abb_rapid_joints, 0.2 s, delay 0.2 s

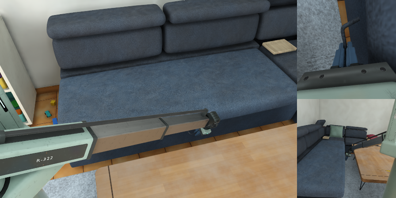R joints -67 62 338 319 22 -67 10, 384 959 259, -34 8 -94, -68 67 30, 8. Camera 601 -7 1485, -37 61 -70, 86 51 -1
MoveAbsJ [-66.6,62.4,337.7,319.3,21.8,-67.5,10.2], vmax, fine, tool0;
g_MoveTo 7.9;

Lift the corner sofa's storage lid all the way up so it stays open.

MoveAbsJ [-66.8,65.3,324.3,306.3,17.3,-70.8,14.1], vmax, fine, tool0;
g_MoveTo 0.3;
